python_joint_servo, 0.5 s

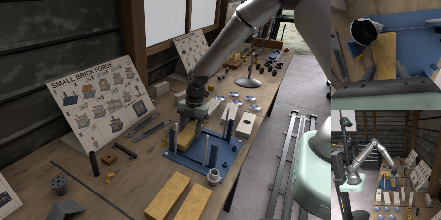R joints -15 36 -10 112 28 35 75, 514 96 51, 0 17 -99, -100 2 0, 56. Torso joints 516. Base. Camera 242 708 556, 45 -72 -52, -85 -53 0
arm.servo_j([-0.264, 0.626, -0.176, 1.953, 0.492, 0.605, 1.303])
arm.gripper.move(0.056)
torso.move(0.516)
base.move(0.000, 0.000, 0.000)

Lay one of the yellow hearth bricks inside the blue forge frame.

arm.servo_j([-0.245, 0.674, -0.156, 1.944, 0.513, 0.566, 1.278])
arm.gripper.move(0.046)
